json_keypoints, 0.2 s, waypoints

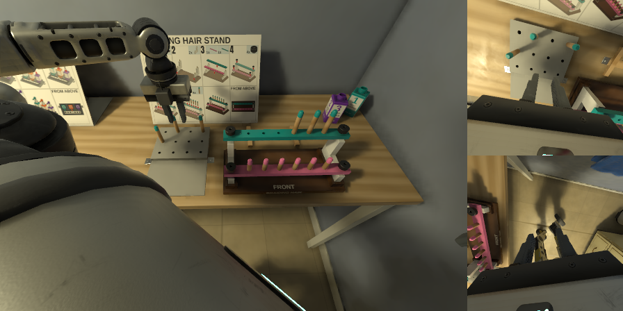R 326 -203 232, 0 0 -100, -47 -88 0, 42. L 326 426 141, 0 -1 -100, 61 -79 1, 27. Base. Head 37 53. Camera 99 45 492, 49 37 -79, 60 -80 0
{"right": {"points": [325.9, -202.5, 351.7, 340.5, -175.3, 231.7, 311.3, -230.0, 231.7]}, "left": {"points": [325.5, 426.2, 261.2, 340.2, 407.0, 141.3, 311.6, 444.0, 141.0]}, "base": [0.0, 0.0, 0.000], "head": [0.645, 0.918]}

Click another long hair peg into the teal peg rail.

{"right": {"points": [325.9, -202.4, 351.6, 340.4, -175.2, 231.6, 311.4, -230.0, 231.7]}, "left": {"points": [302.9, 470.8, 246.2, 317.4, 452.4, 126.2, 288.7, 489.3, 126.2]}, "base": [0.0, 0.1, 0.000], "head": [0.641, 0.916]}
